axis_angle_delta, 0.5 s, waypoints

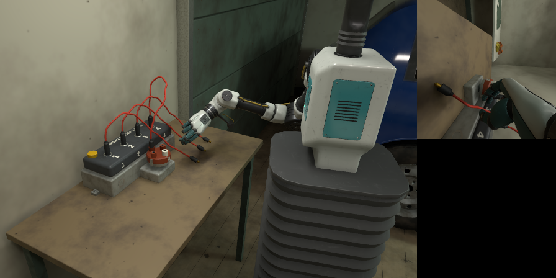R 501 -275 933, 76 6 -65, -4 100 4, 19, tips 15 32 123, 23 66 125, 6 67 124, -10 40 64, -22 39 58. Base. Camera 183 881 1567, 16 -87 -47, -98 -20 3

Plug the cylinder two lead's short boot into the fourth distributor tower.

position: -5.8 -10.0 -4.1; rotation: -0.18 0.94 0.28 30.6; gripper: 2.9; thumb: -0.1 -0.8 0.2; index: 0.1 0.3 0.1; middle: 0.0 0.2 0.1; ring: 0.0 0.0 0.1; little: 0.0 0.0 0.1
base: 0.0 0.0 0.0
